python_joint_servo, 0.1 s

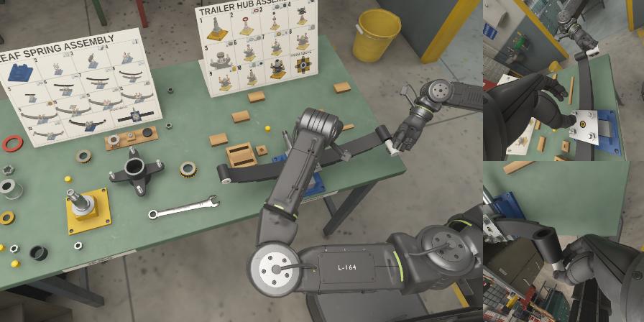R joints 67 36 -80 96 125 -71 101, 396 22 139, -60 80 4, -3 4 -100, 14, tips 13 25 105, 20 51 106, 6 51 106, -8 35 51, -18 34 45. L joints 81 82 -68 125 104 -65 -13, 417 252 233, 0 0 -100, -58 82 0, 36, tips 12 -15 104, 20 -64 105, 6 -63 105, -8 -34 56, -18 -33 50. Torso joints 709. Base. Camera 40 623 988, 45 -17 -88, -30 -95 3
right.servo_j([1.167, 0.621, -1.398, 1.672, 2.182, -1.234, 1.767])
right.gripper.move(0.014)
right.move_thumb(0.013, 0.025, 0.105)
right.move_index(0.020, 0.051, 0.106)
right.move_middle(0.006, 0.051, 0.106)
right.move_ring(-0.008, 0.035, 0.051)
right.move_little(-0.018, 0.034, 0.045)
left.servo_j([1.413, 1.432, -1.185, 2.174, 1.817, -1.136, -0.224])
left.gripper.move(0.036)
left.move_thumb(0.012, -0.015, 0.104)
left.move_index(0.020, -0.064, 0.105)
left.move_middle(0.006, -0.063, 0.105)
left.move_ring(-0.008, -0.034, 0.056)
left.move_little(-0.018, -0.033, 0.050)
torso.move(0.709)
base.move(0.000, 0.000, 0.000)

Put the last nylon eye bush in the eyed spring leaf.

right.servo_j([1.171, 0.609, -1.396, 1.651, 2.187, -1.249, 1.758])
right.gripper.move(0.000)
right.move_thumb(0.014, 0.031, 0.103)
right.move_index(0.020, 0.048, 0.105)
right.move_middle(0.006, 0.048, 0.105)
right.move_ring(-0.008, 0.034, 0.051)
left.move_middle(0.006, -0.064, 0.105)
left.move_little(-0.018, -0.033, 0.049)
